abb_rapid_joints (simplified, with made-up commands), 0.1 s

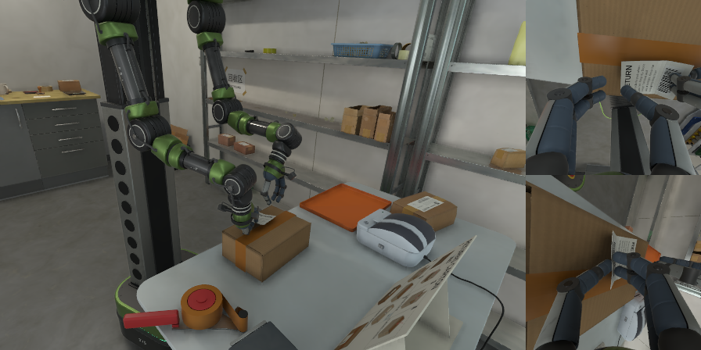R joints 1 9 73 8 -84 -102, 495 -111 131, -13 73 -67, -12 66 74, 0, tips 0 -8 145, 12 8 146, -12 8 146. L joints -18 15 76 40 -89 93, 516 5 170, 0 0 -100, -26 -97 0, 20, tips 0 19 145, 12 -18 146, -12 -18 146. Torso joints 738. Base. Camera 900 -872 666, -40 83 -39, 89 45 4
T_ROB_R: MoveAbsJ [0.9,9.5,72.8,8.0,-83.7,-102.0], v10, fine, tool0;
T_ROB_R: g_MoveTo 0.0;
T_ROB_R: Set_thumb [0.0,-8.3,144.6];
T_ROB_R: Set_index [11.5,8.2,145.8];
T_ROB_R: Set_middle [-11.5,8.0,145.7];
T_ROB_L: MoveAbsJ [-18.1,14.9,75.9,39.9,-88.7,92.9], v10, fine, tool0;
T_ROB_L: g_MoveTo 20.0;
T_ROB_L: Set_thumb [0.0,19.1,145.0];
T_ROB_L: Set_index [11.5,-18.1,146.1];
T_ROB_L: Set_middle [-11.5,-17.8,146.4];
Set_torso [738.3];
Set_base [0.0,0.0,0.0];

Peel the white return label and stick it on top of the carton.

T_ROB_R: Set_thumb [0.0,-8.1,144.9];
T_ROB_R: Set_index [11.5,7.9,145.7];
T_ROB_R: Set_middle [-11.5,8.1,145.7];
T_ROB_L: MoveAbsJ [-21.7,15.8,71.5,40.0,-83.6,93.4], v200, fine, tool0;
T_ROB_L: g_MoveTo 20.2;
T_ROB_L: Set_thumb [0.0,19.4,144.7];
T_ROB_L: Set_index [11.5,-18.3,146.7];
T_ROB_L: Set_middle [-11.5,-17.9,146.3];
Set_base [-0.1,0.2,0.0];
